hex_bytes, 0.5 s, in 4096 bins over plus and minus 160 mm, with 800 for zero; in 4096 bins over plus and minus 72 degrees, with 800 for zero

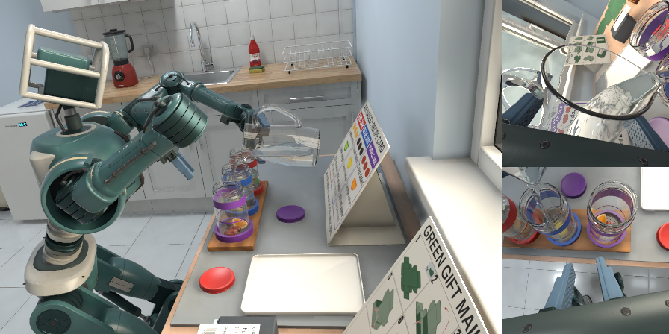R -225 435 1032, 47 88 5, 12 0 -99, 31. L -15 400 1098, 26 14 -95, -23 97 8, 101. Base. Camera 637, -5 39 92, 99 12 0

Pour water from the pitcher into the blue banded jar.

800800800800800800B887D482F8127E98077A72A4800800800
